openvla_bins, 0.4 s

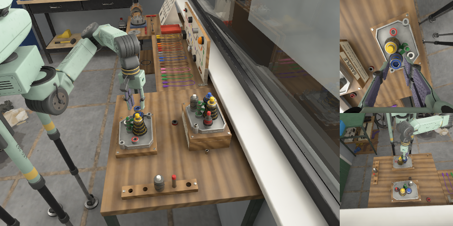R -134 -35 896, 3 76 65, -97 -14 21, 36. Base. Camera 708, -3 -76 -65

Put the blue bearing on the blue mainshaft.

128 128 128 128 128 128 40 128 128 128
